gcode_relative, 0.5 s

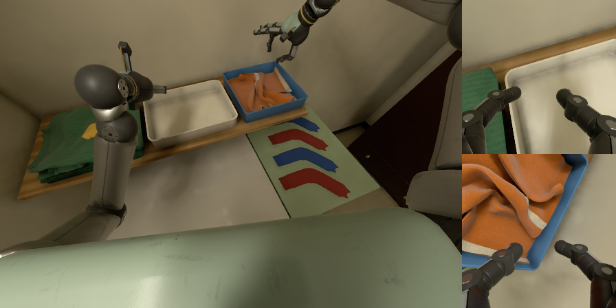R 763 -252 1317, 37 34 -86, 58 64 50, 35, tips 0 -27 145, 23 102 129, 0 26 147, -23 102 129. L 594 202 1325, 81 2 -59, -9 -98 -15, 40, tips 0 29 145, 23 -103 129, 0 -28 146, -23 -103 129. Base. Head -6 59. Camera 124 -8 1653, 51 -6 -86, -11 -99 0

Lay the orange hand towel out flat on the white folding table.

T1 G91 G1 X24.0 Y-9.5 Z-16.4 A-8.5 B-7.6 C13.7 S36.1
